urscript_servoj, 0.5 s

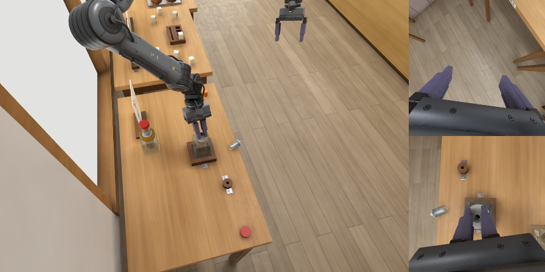R joints 21 83 -84 117 -10 -52 -46, 277 -468 156, 34 -32 -89, -68 -74 0, 19. L joints 69 41 -90 109 -53 -21 -130, 467 69 296, 24 -39 -89, -96 6 -28, 94. Torso joints 651. Base. Camera 485 -956 944, -21 51 -83, 92 39 1
servoj([0.3743, 1.4425, -1.4654, 2.0375, -0.1664, -0.9121, -0.8037]) # right
rq_move(204) # right
servoj([1.2111, 0.7111, -1.5765, 1.9004, -0.9279, -0.3613, -2.2645]) # left
rq_move(0) # left
set_torso([0.651])
set_base([0.000, 0.000, 0.0000])

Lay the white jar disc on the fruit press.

servoj([0.3687, 1.4309, -1.4683, 2.0235, -0.1518, -0.9099, -0.8132]) # right
rq_move(255) # right
servoj([1.2114, 0.7120, -1.5763, 1.9015, -0.9284, -0.3611, -2.2641]) # left
